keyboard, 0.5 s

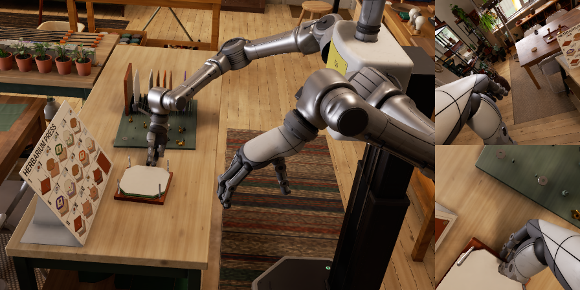R -185 1065 1474, -10 57 -82, 6 82 56, 9, tips 17 39 134, 25 64 136, 6 64 136, -11 45 65. L 104 594 743, 0 100 1, 97 0 26, 104, tips 9 10 133, 25 -112 135, 6 -113 135, -11 -113 131. Base. Camera 1107, 3 55 83, 100 -6 0

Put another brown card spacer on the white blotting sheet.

R> r2 s9 x1 index 0 -1 0 ring 0 -2 4
